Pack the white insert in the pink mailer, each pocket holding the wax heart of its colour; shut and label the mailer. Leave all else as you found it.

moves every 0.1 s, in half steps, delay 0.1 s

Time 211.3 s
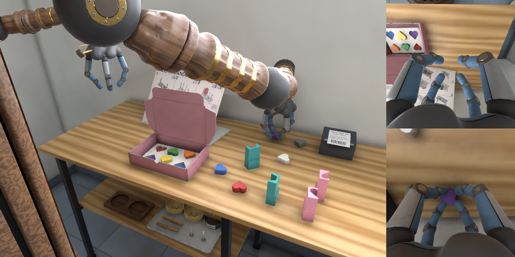C528 R584646511500600500473500596036t500473678i527500678m500528678r472500679e546561414 L412585514500600499405499470053t500536679i536500679m500464678r463500679e308527518

R458448452500492500500e524516438
R444446438498486502500
R435444426496478504500
R427444419496468504500
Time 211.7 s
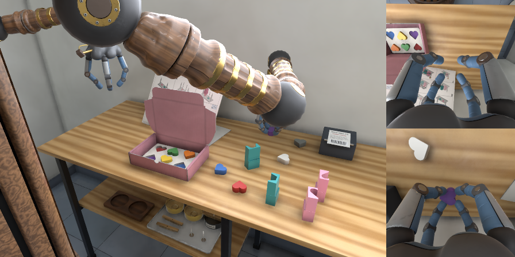C528 R571632496500600500460500592036t500473678i527500678m500528678r472500679e551567396 L412585514500600499405499470053t500536679i536500679m500464678r463500679e308528518

R423448417496460506500e511516430
R421452417494456508500e518498434
R419454417494456508500e540464434
R415462415494454508500e556430434
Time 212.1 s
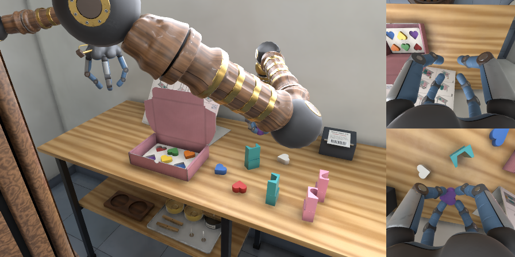C528 R556623481498600498437500577036t500473678i527500678m500528678r472500679e556567379 L412585514500600499405499470053t500536679i536500679m500464678r463500679e308528518

R411472413494454508500e548434440
R407482417496454508500e536442450
R399492425496454510500e520466462
R395496431496454510500i486498493m498486494e504492476
